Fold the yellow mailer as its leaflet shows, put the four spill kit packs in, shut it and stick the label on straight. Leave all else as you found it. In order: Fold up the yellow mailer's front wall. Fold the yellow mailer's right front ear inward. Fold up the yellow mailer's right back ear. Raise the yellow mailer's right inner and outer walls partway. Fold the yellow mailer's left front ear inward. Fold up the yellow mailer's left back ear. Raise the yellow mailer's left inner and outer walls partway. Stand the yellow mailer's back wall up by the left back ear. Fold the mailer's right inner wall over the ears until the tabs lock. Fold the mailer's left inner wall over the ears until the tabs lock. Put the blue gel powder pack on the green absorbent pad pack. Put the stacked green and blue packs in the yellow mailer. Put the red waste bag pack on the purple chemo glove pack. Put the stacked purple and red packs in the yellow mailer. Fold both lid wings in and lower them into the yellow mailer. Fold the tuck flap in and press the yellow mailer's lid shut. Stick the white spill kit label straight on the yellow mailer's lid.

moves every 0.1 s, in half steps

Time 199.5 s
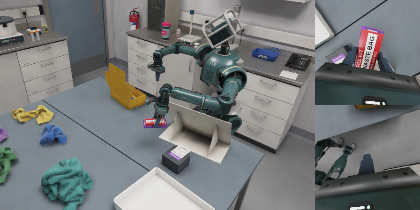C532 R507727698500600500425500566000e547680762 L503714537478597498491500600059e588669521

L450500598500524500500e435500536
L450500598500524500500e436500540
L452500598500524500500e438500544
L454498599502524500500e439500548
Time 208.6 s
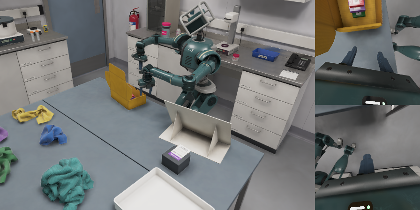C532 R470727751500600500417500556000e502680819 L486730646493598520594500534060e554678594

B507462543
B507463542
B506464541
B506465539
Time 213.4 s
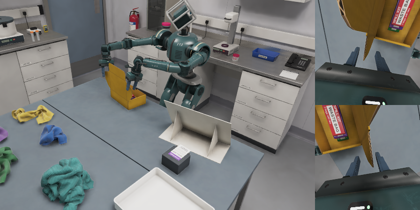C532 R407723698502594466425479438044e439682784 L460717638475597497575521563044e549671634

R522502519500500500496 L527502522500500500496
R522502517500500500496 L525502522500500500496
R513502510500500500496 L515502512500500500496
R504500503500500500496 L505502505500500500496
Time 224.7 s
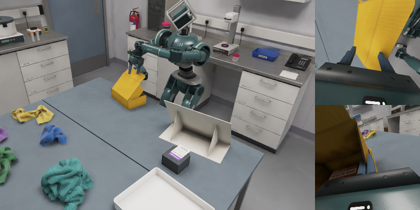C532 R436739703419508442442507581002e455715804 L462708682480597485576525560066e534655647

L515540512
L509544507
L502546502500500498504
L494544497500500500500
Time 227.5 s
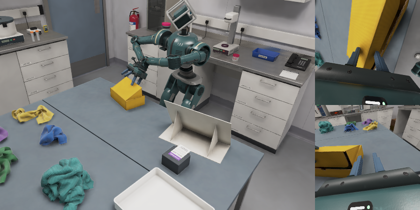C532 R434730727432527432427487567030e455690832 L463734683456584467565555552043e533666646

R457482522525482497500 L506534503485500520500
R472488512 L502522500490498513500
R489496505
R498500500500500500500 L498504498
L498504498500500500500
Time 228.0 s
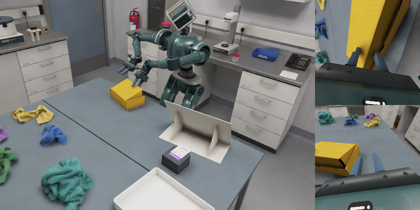C532 R430728729437534430423482561030e457682838 L463738684450578463561562549043e532669647

hold
R498502500502500502500 L498504498500500498513
R492502503513494510500 L500502500503500492500
R485502508522488519500 L502498502508502487500
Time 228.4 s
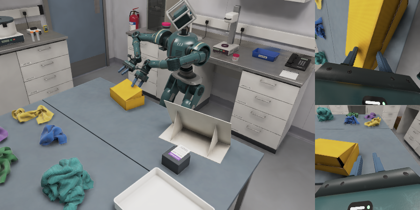C532 R428728730437535430422475558030e457682838 L463738684453581465563559550056e533669647

R483500510525486524500 L503496505510504483500
R483502508527486522500 L505496505510502483513
R483502506525484522500 L507500505513502480500e502492498
R483502504525482522500e503492505 L511500508517500476517e502494498
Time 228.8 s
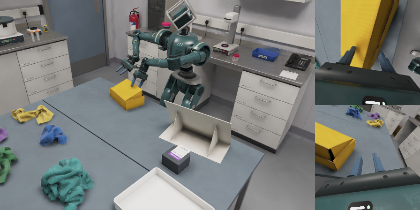C532 R424729731439538430423451541030e458679839 L465738685465590474572544554073e533667646

R483502504525482522500e503492505 L513498510520500474500e504498501
R486502502523480521500 L515498512520500474512
R486502500521478521500 L515504510520500472500
R486502498519476521500 L515512510520500474500
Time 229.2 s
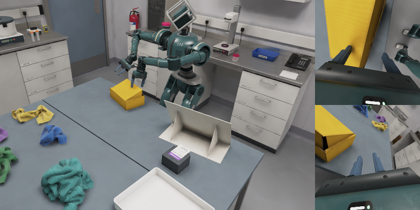C532 R422729731443540428427435522030e459677840 L468738687481597486578524559090e533668646

R484502496517474521500 L511516510514500484500
R485500492514472518500 L507524507
R492496485507468511500 L505526505
R499492480499464504500 L504526503
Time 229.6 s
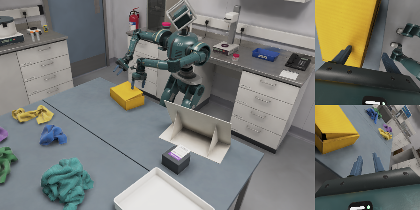C532 R419729729457540419434425498030e459676841 L469742689488599492579515560090e533671646

R507488477494464497500 L504526503
R515484476489464492500 L504526503
R521482477487466492500 L502526502
R523480479485466494500 L502524502
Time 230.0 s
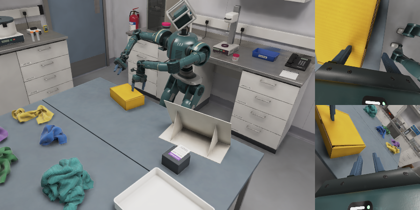C532 R422725724481535408433427486030e458677840 L470746689488599492579515560090e533674647

R519476480484466500500 L502516500
R517476482483466504500 L502502500
R512478484485466510500e492522487 L502464500506500499500
R506482487486468516500e490526483 L506424501512498500500e517462482
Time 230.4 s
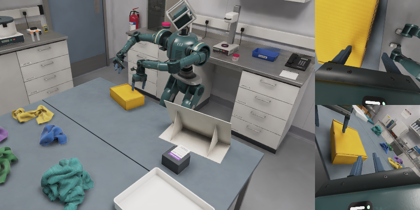C532 R425721721504523403441422479030e457681838 L470742689488599495579513560090e534673646

R503486490487472520500e490522483 L524408501514496500500
R503490490489474525500e489524478 L542412502514496500500
R501492490488476527500e489522478 L552420501512496500500
R499498492488478527500 L558422504512496502500
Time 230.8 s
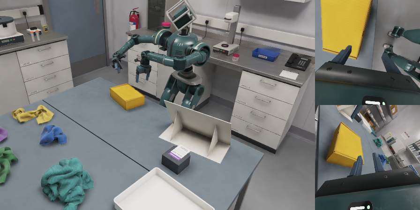C532 R426719719520517403462411477030e454686833 L479723689488599504577507564090e542664639

R497498494488480529500 L562424504514496500500
R497500494488480531500 L562424502514496500500
R495504493490482531500 L560424502514496500500
R493506495490482531500 L556428504514498500500e551472479
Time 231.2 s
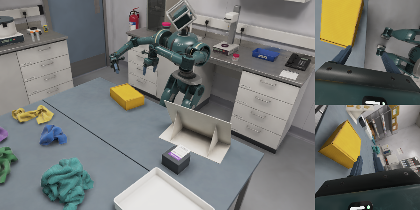C532 R425719717530514406486403481030e452691828 L493706690487598514575500566090e554659632

R493508495487484533500 L536456503
R495510495490486531500
R496508497493492519500
hold
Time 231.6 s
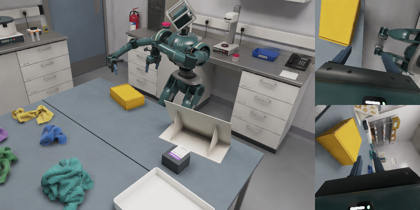C532 R424721717536514408506401487030e451694824 L495702690487598517575499566090e558656630

R500500500500500500500 L500500500
hold
hold
B503503503
B507508509
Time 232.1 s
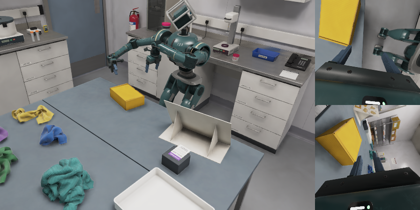C532 R424720716536514408505401487030e451694823 L496702690487598516575499566090e558656630

B513513516
B518518521
B522523526
B525527532
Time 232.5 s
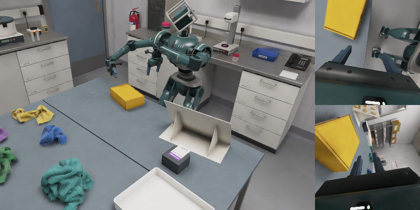C532 R426721697542514410506401488030e446694806 L499702676486598515570499571090e565656619

B528530536
B531533539
B534536542
B535538543
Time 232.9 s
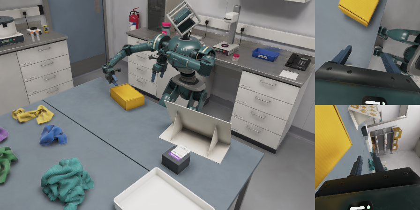C532 R432721662552514416507401488030e440694772 L508702649484598514561499579090e580656601

B535538544
B534537544
B533536543
B532534540
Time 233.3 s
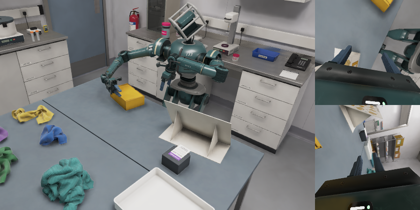C532 R445721623563514423509401489030e437694733 L521702620482598512550499586090e599656583

B530532537
B527528533
B523524528
B519520523
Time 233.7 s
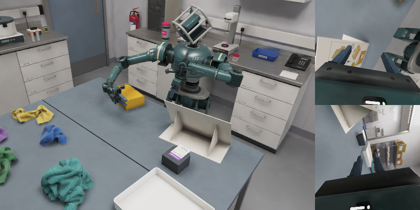C532 R457721596570514430510401490030e439694703 L533702601481598510542499591090e616656570

B514515518
B509509512
B504504505
hold
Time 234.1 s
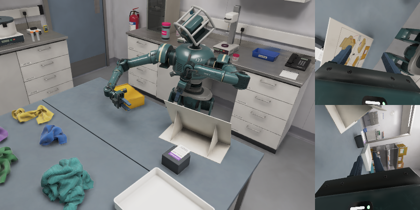C532 R464720584573514433510401491030e441694692 L540702592481598509538499593090e622656566

hold
hold
hold
R532508474
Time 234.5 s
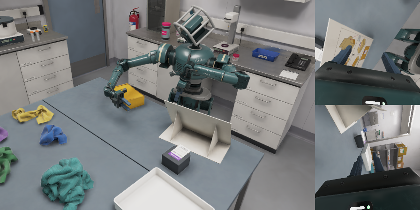C532 R464720584573514433510401491030e441694692 L540702592481598509538499593090e622656566

R564516448
R577520436498500498500
R575520438
R575520440
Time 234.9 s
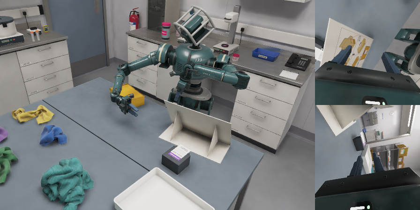C532 R479724572573512433509401492030e444700682 L540702592481598509538499593090e622656566

R573520439
R573520439498500498500
R575518442
R577518442
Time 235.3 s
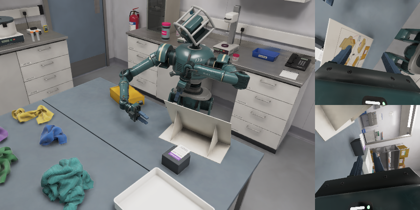C532 R493728560573511433508401492030e449707669 L540702592481598509538499593090e622656566

R577516442
R578516444500502500500
R576514444498502498500
R576514444
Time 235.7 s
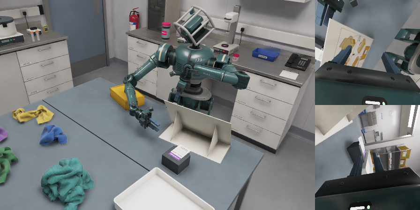C532 R511731547573510432508401493030e458712656 L540702592481598509538499593090e622656566

R579516442
R578514444498500500500
R574512447
R545508468
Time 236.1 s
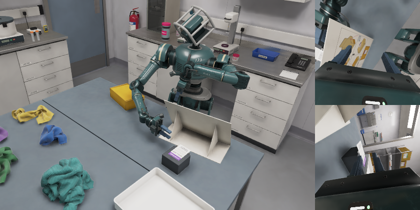C532 R528735535573509433506400494030e471715643 L540702592481598509538499593090e622656566

hold
R498500500
hold
R500500500
